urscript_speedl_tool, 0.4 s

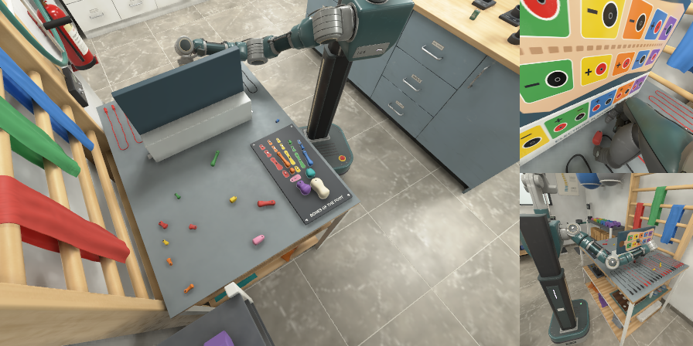R -289 817 816, 37 91 -19, -46 -1 -89, 29, tips 15 16 124, 15 77 125, 7 43 74, -10 40 66, -22 40 59. Base. Camera 1692, -2 88 48, 100 2 0

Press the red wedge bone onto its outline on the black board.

speedl(in_tool([-0.030, 0.012, 0.066, 0.00, 0.00, 0.00]), a=5)
rq_move(178)
set_thumb([0.000, 0.000, 0.000])
set_index([0.000, 0.000, 0.000])
set_middle([0.000, 0.000, 0.000])
set_ring([0.000, 0.000, 0.000])
set_little([0.000, 0.000, 0.000])
set_base([0.000, 0.000, 0.000])
